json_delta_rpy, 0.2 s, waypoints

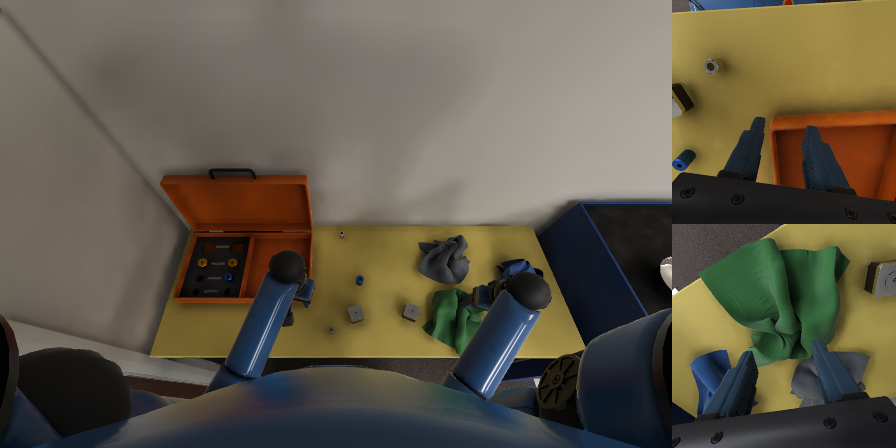R 316 -387 132, 14 -4 -99, 29 96 0, 58. L 344 105 111, 0 1 -100, 24 97 1, 41. Base. Head 0 57. Camera 100 0 887, 54 0 -84, 0 -100 0

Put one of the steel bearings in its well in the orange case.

{"right": {"position": {"x": -0.1, "y": 0.0, "z": 0.1}}, "left": {"position": {"x": -21.9, "y": -36.9, "z": -0.2}, "rotation": {"roll": -0.5, "pitch": 0.0, "yaw": -2.0}}, "base": {"forward": 0.0, "left": -0.2, "turn_left": 0.0}}
